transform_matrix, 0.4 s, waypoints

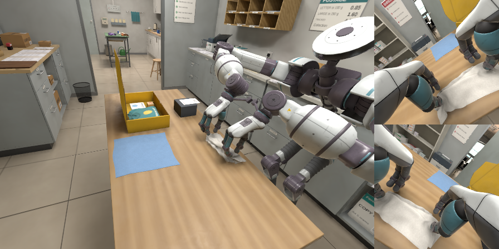R 743 -83 55, 2 0 -100, 100 5 2, 25, tips 21 35 153, 30 81 155, 6 81 154. L 733 83 55, 2 0 -100, -100 5 -2, 20, tips 21 -38 153, 30 -78 154, 6 -78 154. Base. Camera 1178 534 525, -37 -77 -52, -92 39 7
right matrix: -0.051 0.999 0.020 0.743 0.999 0.051 0.005 -0.083 0.004 0.020 -1.000 0.055; gripper: 0.025; thumb: 0.021 0.035 0.153; index: 0.030 0.081 0.155; middle: 0.006 0.081 0.154
left matrix: -0.045 -0.999 0.022 0.733 -0.999 0.045 0.002 0.083 -0.003 -0.022 -1.000 0.055; gripper: 0.020; thumb: 0.021 -0.038 0.153; index: 0.030 -0.078 0.154; middle: 0.006 -0.078 0.154
base: 0.000 0.000 0.000

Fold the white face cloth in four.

right matrix: -0.051 0.974 0.220 0.721 0.999 0.049 0.014 -0.087 0.003 0.221 -0.975 0.075; gripper: 0.033; thumb: 0.021 0.031 0.153; index: 0.030 0.084 0.155; middle: 0.006 0.085 0.154
left matrix: -0.045 -0.975 0.217 0.715 -0.999 0.045 -0.004 0.087 -0.006 -0.217 -0.976 0.075; gripper: 0.028; thumb: 0.021 -0.033 0.153; index: 0.030 -0.083 0.154; middle: 0.006 -0.083 0.154
